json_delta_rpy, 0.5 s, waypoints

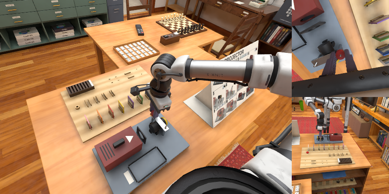R 595 -118 99, 0 0 -100, 100 9 0, 22. Base. Camera 289 61 578, 61 -27 -75, -31 -95 9

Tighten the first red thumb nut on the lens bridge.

{"arm": {"position": {"x": -1.0, "y": -0.2, "z": 0.0}, "rotation": {"roll": 0.0, "pitch": 0.0, "yaw": -0.6}, "grip": 0.31}}
